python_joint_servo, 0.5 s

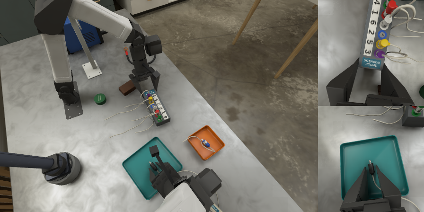R joints 12 12 130 41 56 81, 285 -118 20, -16 55 -82, 95 32 3, 27. L joints 4 17 113 48 68 95, 383 172 28, -1 -38 -92, -100 -1 1, 60. Camera 260 -237 606, 20 49 -85, 92 -39 -1
right.servo_j([0.203, 0.208, 2.263, 0.722, 0.969, 1.420])
right.gripper.move(0.027)
left.servo_j([0.069, 0.305, 1.975, 0.844, 1.180, 1.651])
left.gripper.move(0.060)

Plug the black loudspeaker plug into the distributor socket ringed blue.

right.servo_j([0.201, 0.214, 2.257, 0.715, 0.972, 1.412])
left.gripper.move(0.050)
